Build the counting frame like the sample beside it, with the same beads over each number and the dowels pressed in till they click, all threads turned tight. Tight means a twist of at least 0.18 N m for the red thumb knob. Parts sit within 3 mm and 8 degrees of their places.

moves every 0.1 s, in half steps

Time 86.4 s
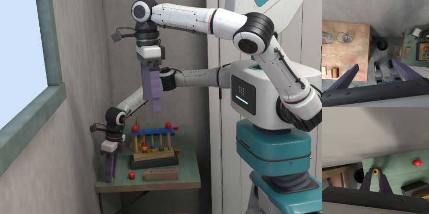C517 R440689636483598505531500595022e501602684 L489589547500600500480500598128e555538516

R501470506500502500500
R504452521500508500500
R509444545500514498500
R515444572500518498500
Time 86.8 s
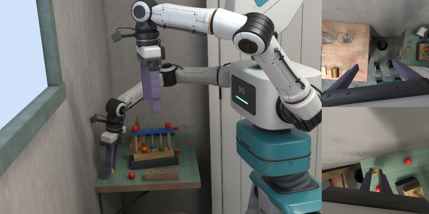C517 R441680641483598506537500593022e503597689 L489589547500600500480500598128e555538516

R520450595500522500500
R523458607500528500500
R523464611500530498500
R522464613500532498500e548484559
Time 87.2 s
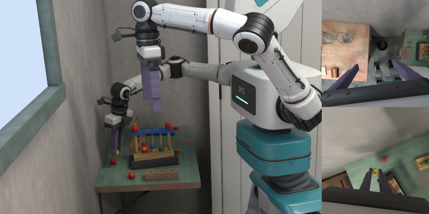C517 R446670663485598509554501584022e513593705 L489589547500600500480500598128e555538515

R524464613500534500500e551482556
R525466611502536500500e549492549
R525466611502536498500
R522466613500536498500
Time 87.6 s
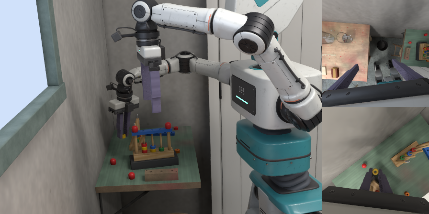C517 R451662689488598513575500566022e525591716 L489589547500600500480500598128e555538515

R522464613500536500500
R525464611502534500500
R525464611502534500500
R525466611502532498500
